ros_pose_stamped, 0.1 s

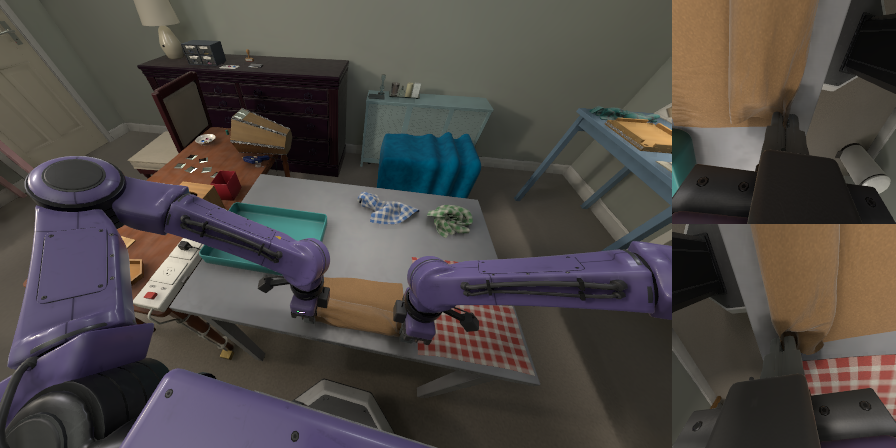R 313 -106 25, -15 -1 -99, 99 4 -15, 3. L 303 126 25, -14 0 -99, -99 -4 14, 5. Base. Camera 127 18 590, 64 15 -75, 23 -97 0
right_pose: {position: {x: 0.3130, y: -0.1063, z: 0.0252}, orientation: {x: -0.690, y: -0.720, z: 0.053, w: 0.051}}
right_gripper: {position: 0.0033}
left_pose: {position: {x: 0.3031, y: 0.1262, z: 0.0252}, orientation: {x: 0.721, y: -0.690, z: -0.049, w: 0.049}}
left_gripper: {position: 0.0055}
base: {forward: 0.0000, left: 0.0000, turn_left: 0.000}

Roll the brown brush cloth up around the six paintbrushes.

right_pose: {position: {x: 0.3153, y: -0.1068, z: 0.0331}, orientation: {x: -0.690, y: -0.720, z: 0.053, w: 0.051}}
right_gripper: {position: 0.0036}
left_pose: {position: {x: 0.3054, y: 0.1257, z: 0.0330}, orientation: {x: 0.721, y: -0.690, z: -0.050, w: 0.048}}
left_gripper: {position: 0.0050}
